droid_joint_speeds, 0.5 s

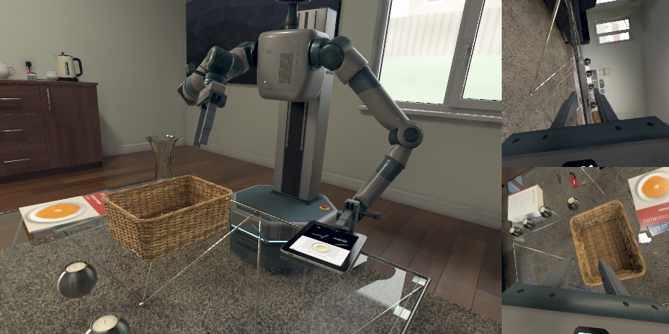R joints 63 -4 -62 80 -143 95 93, 689 152 290, 40 13 -91, -38 -88 -30, 64. L joints -23 44 -38 81 -106 -63 63, 383 480 5, 99 15 0, 0 0 100, 42. Torso joints 476. Camera 1251 831 462, -73 -62 -27, -66 75 5

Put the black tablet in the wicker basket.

[0.00, 0.00, 0.00, 0.00, 0.00, 0.00, 0.00, 0.50, 0.03, 0.01, -0.01, -0.03, -0.01, 0.02, 0.03, 1.00, 0.000]
